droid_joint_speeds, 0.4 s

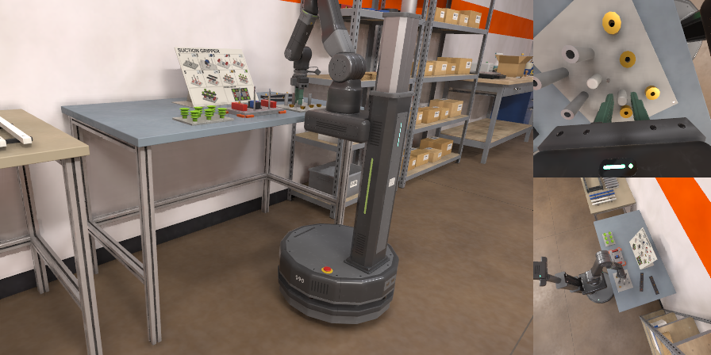R joints 1 34 120 0 26 -64, 371 -72 886, 0 0 -100, -88 47 0, 30. Torso joints 490. Base. Camera -880 1415 1153, 66 -68 -33, -70 -71 5

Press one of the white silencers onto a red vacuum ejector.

[0.00, -0.05, 0.00, 0.00, 0.06, 0.00, 1.00, 0.000, 0.000, 0.000, 0.000]
